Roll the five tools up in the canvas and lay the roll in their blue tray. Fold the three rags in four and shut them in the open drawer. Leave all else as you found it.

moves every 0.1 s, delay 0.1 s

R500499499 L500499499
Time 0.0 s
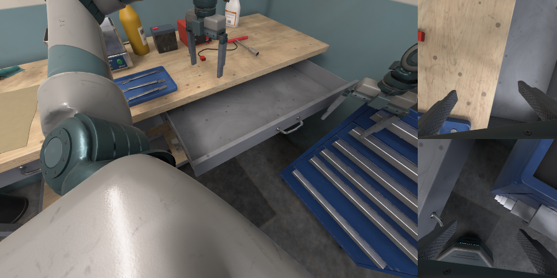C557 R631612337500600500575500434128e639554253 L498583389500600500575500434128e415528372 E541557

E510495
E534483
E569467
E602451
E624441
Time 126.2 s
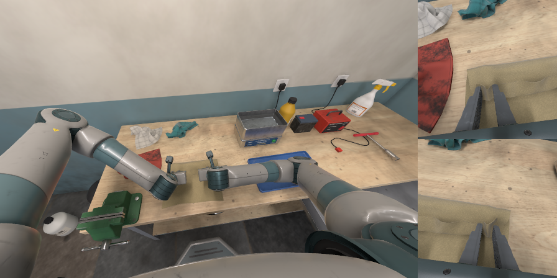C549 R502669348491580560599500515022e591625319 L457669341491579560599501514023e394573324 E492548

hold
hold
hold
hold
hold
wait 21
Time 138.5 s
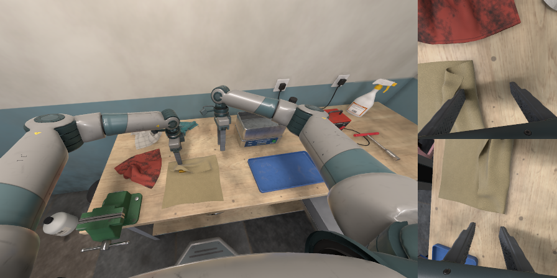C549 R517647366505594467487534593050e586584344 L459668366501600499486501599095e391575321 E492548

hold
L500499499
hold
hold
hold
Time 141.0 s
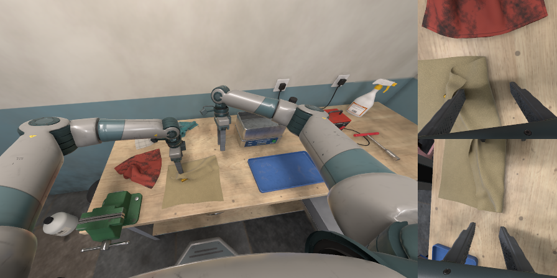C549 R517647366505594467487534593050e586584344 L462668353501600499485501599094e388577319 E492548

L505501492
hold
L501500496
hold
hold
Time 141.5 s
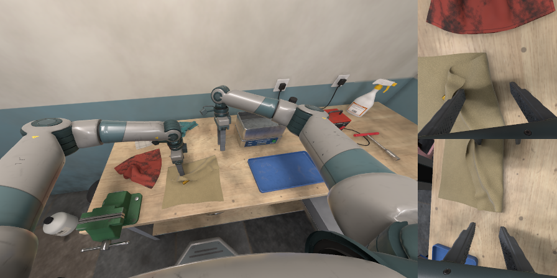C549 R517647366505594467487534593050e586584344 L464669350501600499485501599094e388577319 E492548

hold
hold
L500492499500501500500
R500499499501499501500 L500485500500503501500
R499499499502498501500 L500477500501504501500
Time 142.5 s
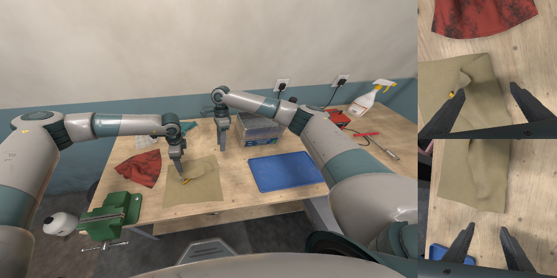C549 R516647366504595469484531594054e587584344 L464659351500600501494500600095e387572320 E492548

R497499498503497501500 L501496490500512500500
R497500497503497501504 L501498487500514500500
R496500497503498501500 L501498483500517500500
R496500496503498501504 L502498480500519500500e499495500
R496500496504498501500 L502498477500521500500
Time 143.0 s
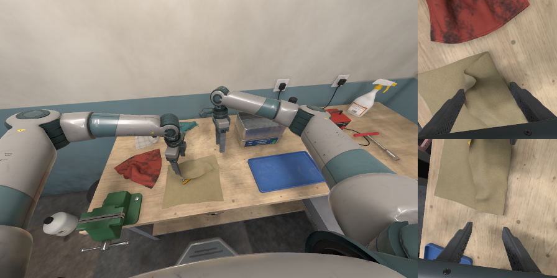C549 R515648366504596474480526594067e587584344 L464658346500600500514500599095e386570319 E492548

R495500495504497501505 L503498475500522500500
R495500495504497501500 L503498472500523500500
R494500495504497502504 L504498471500523500497
R493500495504497502500 L503499470500524501500
R493501494504497502504 L503499470500525501500
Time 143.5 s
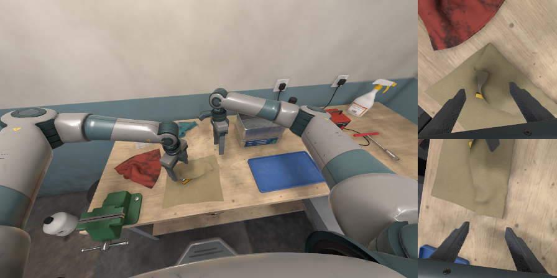C549 R513648364504598479476521595076e588584343 L465658337501600501541499591092e385569319 E492548

R492501493504497501500 L504499470500525500500
R492501493504497501504 L504499471499524500500
R490501493504497501500 L503499471499523500500
R490501493504496501504 L503499473499523500500
R490502493504496501500 L503499475500521500500e504495503
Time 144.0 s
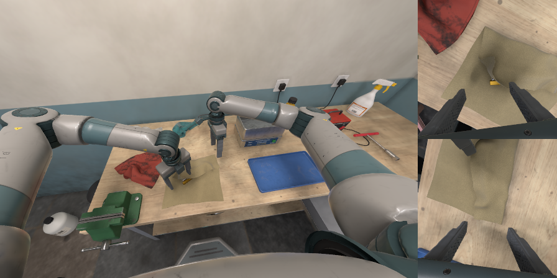C549 R509649362502599485471515595088e588585343 L467658324500600500573500569092e385568319 E492548

R490502493504496501504 L503499478500520500500e505496503
R488502492503496501500 L503499481500518500500
R486502492504496502505 L505500484500517500500
R480504489504496502500 L508502486500516500500
R474505487505495502504 L512505487500517500500
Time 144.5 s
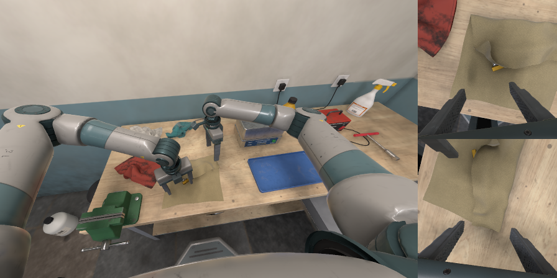C549 R505650360502599490466510593097e585586344 L468657317500600501588499548092e386567320 E492548

R468507485505494501500 L517508488499517500500
R463509484505493501504 L520511490500517500500
R462510483504493501500 L521513492500515500500
R463511483504494501505 L521513493500514500500
R468510485503495501500 L518513493500511500500
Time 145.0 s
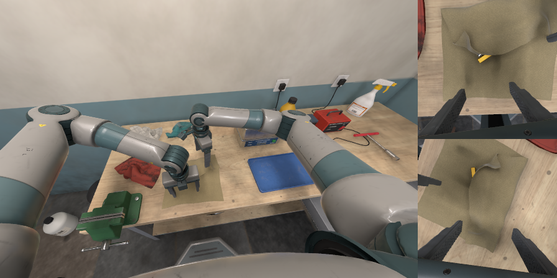C549 R492653354501600497458503591105e576589345 L475661313500600500597500526092e394570324 E492548

R474510488503496501500 L514513495500508500500
R483510492 L509513497500505500500
R490511494 L505512498
R495511496 L502512498
R497511497 L500511499
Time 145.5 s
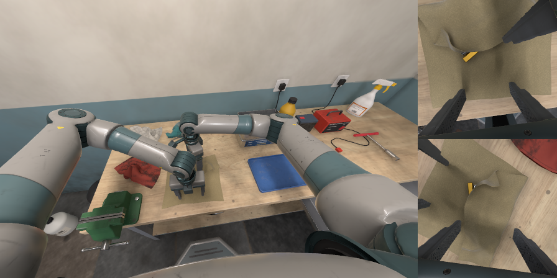C549 R482659350500600500453500588110e567593345 L480667311500600500599500514092e401574326 E492548

R498510498 L500510499
R499508498 L500508499
hold
hold
R500500499
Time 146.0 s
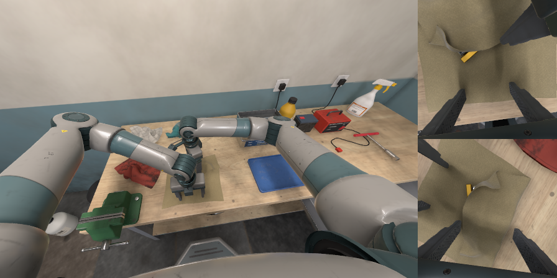C549 R481662349500600500453500588110e566595344 L480671311500600500599500514092e401577325 E492548

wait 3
R499501500500499500505
R498502501500498500510 L500500499
R497504502500497500500 L500501499
R497505503500497500505
R497506503500497500500 L500501499
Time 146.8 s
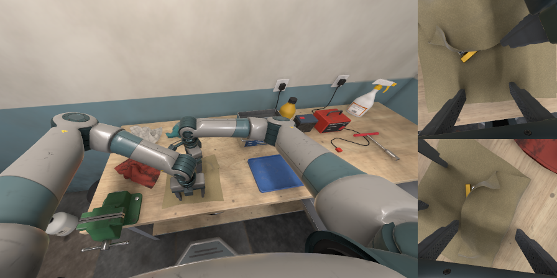C549 R480663350500600500451500587120e565595344 L480671311500600500599500514092e401578325 E492548

R497506503 L501501500
R498506502501498500500 L501501499
R499505501 L501501499
R500505499 L500501499
R500504498 L500501499500500500497
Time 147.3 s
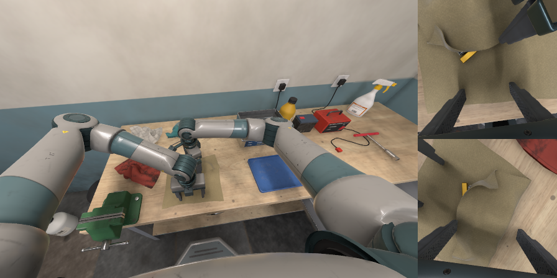C549 R479666351500600501449499586125e564596343 L480672311500600500599500514092e401578325 E492548

hold
hold
hold
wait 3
R500500500
R500502500
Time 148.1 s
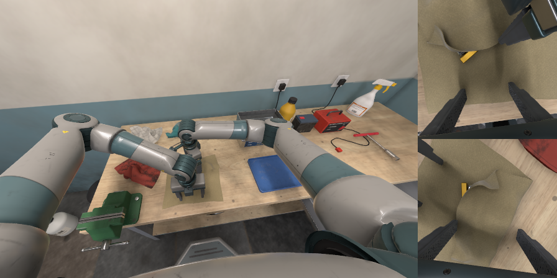C549 R479667351500600501448499586125e564597343 L480672311500600500599500514089e401578325 E492548

R500504499
R500505499
R500505499
R500506499
R501505499
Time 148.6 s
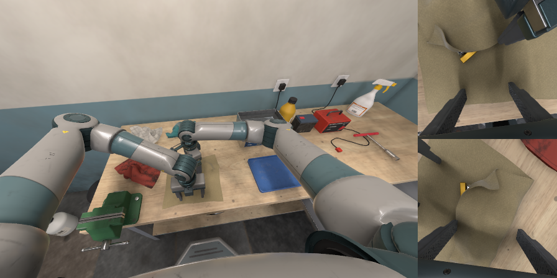C549 R479669351500600501448499586125e564598343 L480672311500600500599500514089e401578325 E492548

R501505499
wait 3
R500500499
hold
R500500500500501500500
R501500502500502500500
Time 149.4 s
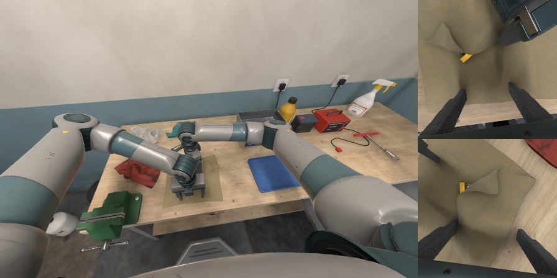C549 R479671351500600501448499586125e563599342 L480672311500600500599500514089e401578325 E492548

R501500504500504500500
R502500506500506500500
R502500507501506500500
R502499507501506500500e500498501
R501499507501506500500e500497501
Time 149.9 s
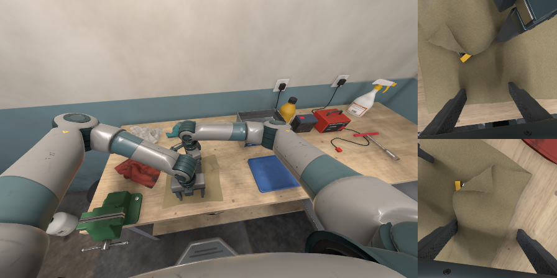C549 R479671353500600500453500588125e563599342 L480672311500600500599500514089e401578325 E492548

R501499507500507500500
R501499507500507500500
R502499507500507501500
R502499506501506501500
R503499507501507500500
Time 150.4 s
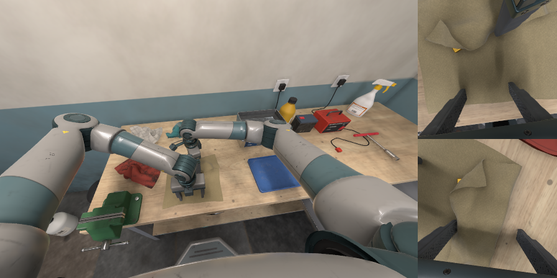C549 R480671356500600500461500592125e563599342 L480672311500600500599500514089e401578325 E492548

R502499506500507500500
R502499507500507500500
R502499507500506500500
R503499507501506500500
R503499507501506500500
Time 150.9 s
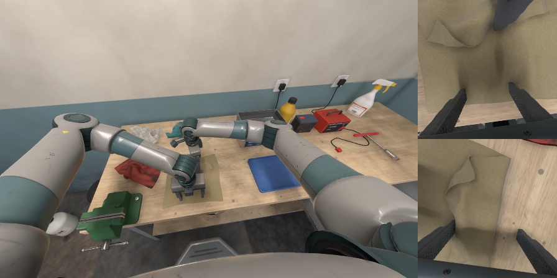C549 R481671359500600500471500596125e564599342 L480672311500600500599500514089e401578325 E492548

R503499506501506500500
R502499506500506500500
R502500505500506500500
R502499505500505500500
hold
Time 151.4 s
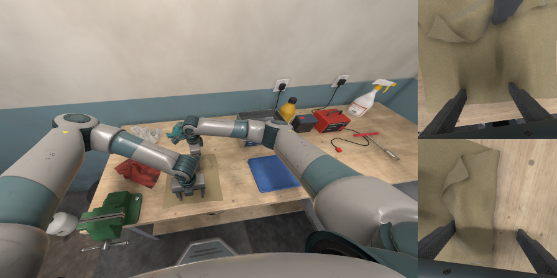C549 R482671362500600500479500598125e564599342 L480672311500600500599500514089e401578325 E492548

R501499502
hold
hold
hold
hold
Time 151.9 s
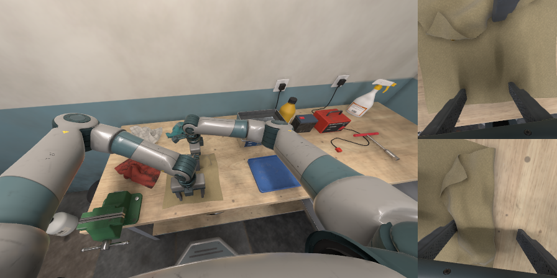C549 R482671363500600500482500598125e564599342 L480672311500600500599500514089e401578325 E492548

hold
hold
R501499498500501500496
R501499496
R501500494500502500496
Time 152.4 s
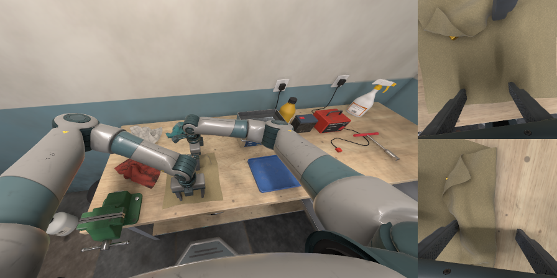C549 R482671363500600500482500598121e564599342 L480672311500600500599500514089e401578325 E492548

R501500492
R502499491500501500496
R502499491500501500500
R502499491500501500496
R502500492500502500500
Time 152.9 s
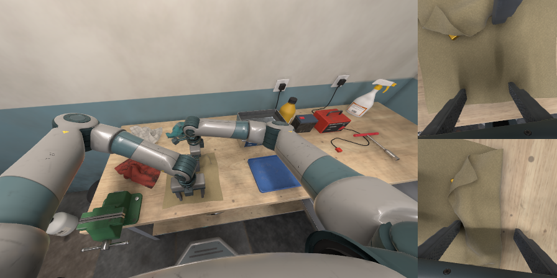C549 R483672360500600500484500599109e566600342 L480672311500600499599500514089e401578325 E492548

R502499493500501500496
R501499495500502500500
R501499497500501500496
hold
R500499499500501500496
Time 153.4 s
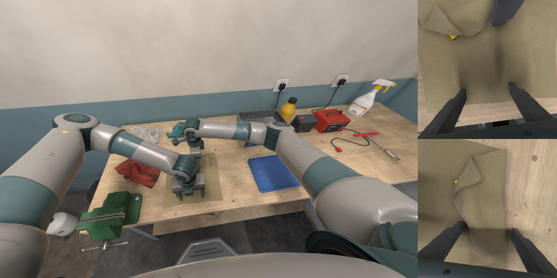C549 R483672358500600500486500599101e566600341 L480672311500600499599500514089e401578325 E492548

R500499500
R500499500500501500496
R500499500500501500500
R500499500500501500496
R500499500
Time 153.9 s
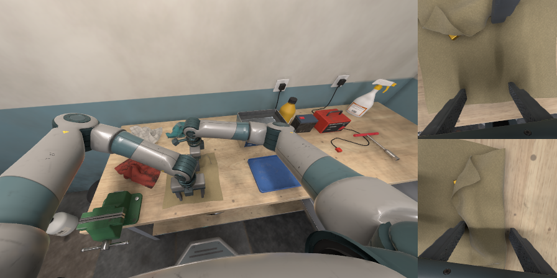C549 R483672359500600500487500599089e566600341 L480672311500600499599500514089e401578325 E492548

R500499501501501500496
hold
R500499501501501500496
R500499501500501500500
R500499501500501500496
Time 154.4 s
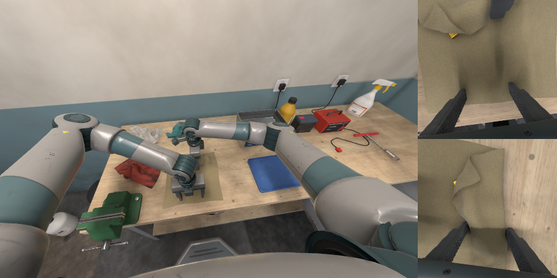C549 R483672359500600501489499599081e566600341 L480672311500600500599500514089e401578325 E492548

hold
R500499500500500500496
hold
R500500499500500501496
hold
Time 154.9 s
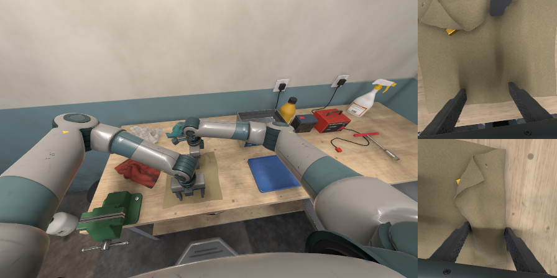C549 R483672359501600500489500599071e566600341 L480672311500600500599500514089e401578325 E492548

R500500499500501500496
hold
R500499499500500500496
hold
R500499499500500500496
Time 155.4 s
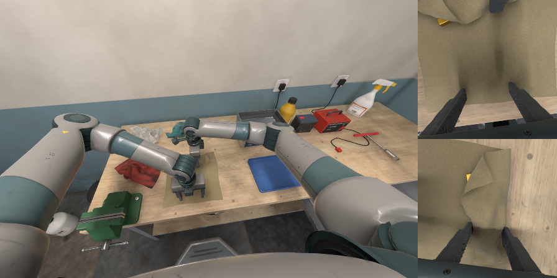C549 R483672359500600500489500599063e566600341 L480672311500600500599500514089e401578325 E492548

hold
hold
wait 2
R500499500
R500499502500500500497
R500499504
